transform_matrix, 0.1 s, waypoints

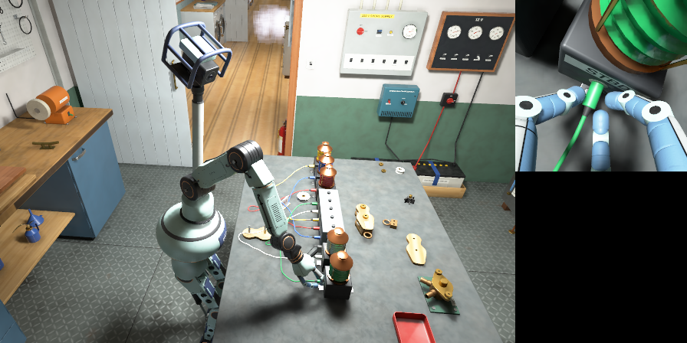R 526 -299 50, 61 -7 -79, -4 -100 5, 20, tips 0 -27 147, 12 7 147, -12 7 147. Base. Camera 352 -1206 1196, -7 82 -57, 100 9 1
matrix: 0.795 -0.043 0.606 0.526 -0.002 -0.998 -0.067 -0.299 0.607 0.052 -0.793 0.050; gripper: 0.020; thumb: 0.000 -0.027 0.147; index: 0.012 0.007 0.147; middle: -0.012 0.007 0.147
base: 0.000 0.000 0.000

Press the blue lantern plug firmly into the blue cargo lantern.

matrix: 0.850 0.029 0.527 0.508 0.061 -0.997 -0.045 -0.259 0.524 0.070 -0.849 0.076; gripper: 0.028; thumb: 0.000 -0.022 0.147; index: 0.019 0.011 0.146; middle: -0.019 0.011 0.147
